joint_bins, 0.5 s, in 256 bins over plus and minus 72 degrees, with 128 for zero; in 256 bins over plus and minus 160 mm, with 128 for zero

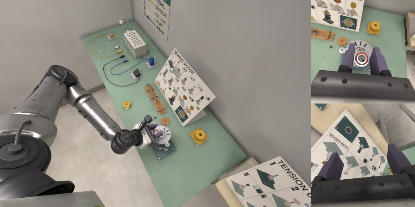R joints -22 46 25 118 52 -94 138, 326 -512 1108, 18 1 -98, -71 69 -13, 94. L joints 43 59 -101 136 -25 -68 -87, 356 193 1091, 81 -21 -55, -26 -97 0, 34. Torso joints 600. Base. Head 45 61. Camera 206 46 1731, 34 34 -88, 71 -71 0

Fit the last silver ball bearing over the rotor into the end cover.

128 128 128 128 128 128 128 255 133 123 128 119 133 133 129 0 129 128 128 128 128 128
